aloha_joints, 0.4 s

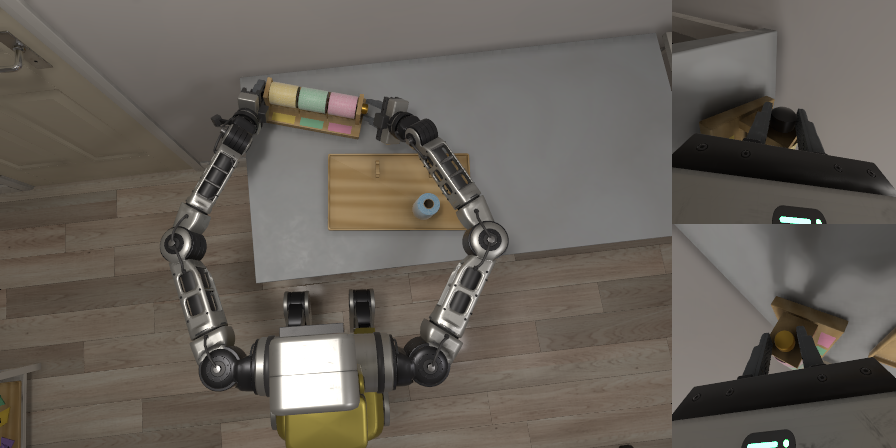R joints 95 34 -96 64 -71 38 112, 693 -138 870, 60 51 -61, -77 18 -61, 35. L joints 83 25 -79 57 53 -35 -59, 763 160 868, 86 -20 -47, 45 -11 89, 33. Torso joints 226. Base. Camera 210 -36 1905, 16 0 -99, -3 -100 -1
[1.457, 0.439, -1.384, 0.986, 0.934, -0.615, -1.029, 0.30, 1.659, 0.586, -1.673, 1.109, -1.239, 0.667, 1.953, 0.32, 0.226, 0.000, 0.000, 0.000]

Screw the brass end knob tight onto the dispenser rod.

[1.564, 0.262, -1.362, 0.646, 1.270, -0.886, -1.390, 0.00, 1.690, 0.662, -1.808, 1.308, -1.547, 0.360, 2.159, 0.19, 0.226, 0.000, 0.000, 0.000]
